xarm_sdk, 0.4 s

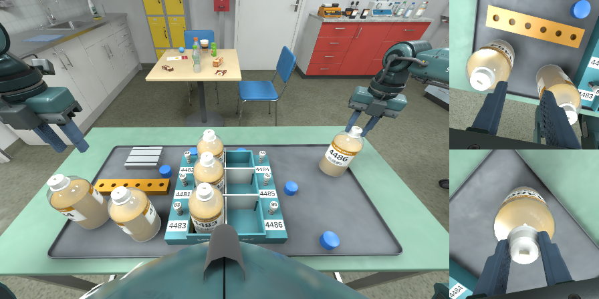R 534 -407 194, 0 0 -100, -49 -87 0, 32. L 380 327 275, 0 0 -100, 1 -100 0, 38. Base. Head 0 45. Camera 111 0 531, 71 0 -71, 0 -100 0
right.set_servo_cartesian([534.3, -406.6, 193.7, 179.9, 0.2, -29.6])
right.set_gripper_position(244)
left.set_servo_cartesian([379.8, 326.8, 274.8, 180.0, 0.0, 0.5])
left.set_gripper_position(293)
base.move(0.0, 0.0, 0.0)
head.move(-0.1, 45.0)

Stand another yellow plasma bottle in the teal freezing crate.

right.set_servo_cartesian([531.8, -402.1, 220.8, 180.0, 0.2, -29.6])
right.set_gripper_position(0)
left.set_servo_cartesian([379.9, 326.8, 274.6, 180.0, 0.0, 0.5])
base.move(-0.3, -0.1, 0.0)
